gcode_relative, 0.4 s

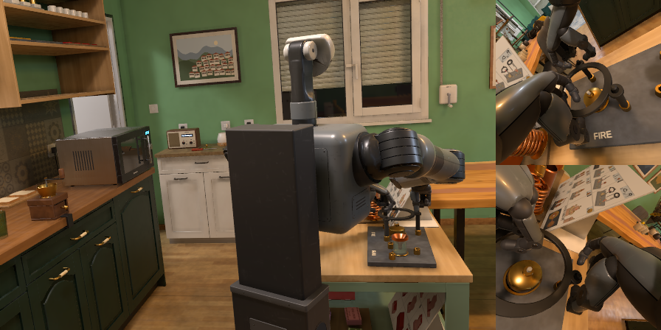R 760 -64 889, -2 -1 -100, 99 13 -2, 23, tips 17 19 108, 26 74 109, 6 44 75, -13 40 67. L 710 69 891, -1 -2 -100, -65 76 -1, 17, tips 17 -23 108, 26 -69 109, 6 -44 75, -13 -40 66. Base. Camera -955 -581 1464, 78 60 -20, 59 -80 -8

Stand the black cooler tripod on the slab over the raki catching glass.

T1 G91 G1 X0.2 Y-0.3 Z41.2 A0.0 B0.0 C0.0 S23.8
T2 G91 G1 X-25.1 Y36.6 Z48.8 A0.5 B0.0 C7.8 S16.8
